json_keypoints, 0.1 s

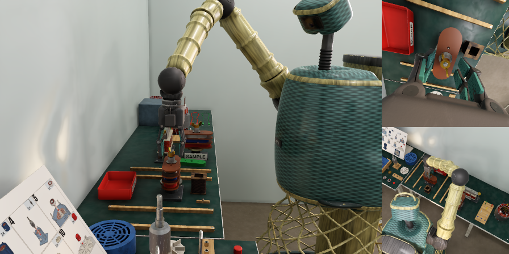R 619 120 165, 0 1 -100, -98 18 0, 54. Base. Camera 676 1158 534, -11 -96 -27, -99 11 2
{"arm": {"points": [618.7, 119.2, 284.9, 655.6, 113.5, 165.0, 582.8, 126.6, 164.8]}, "base": [0.0, 0.0, 0.000]}

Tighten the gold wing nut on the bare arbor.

{"arm": {"points": [618.7, 118.3, 286.1, 661.4, 108.5, 166.2, 576.9, 129.8, 166.0]}, "base": [0.1, 0.0, 0.000]}
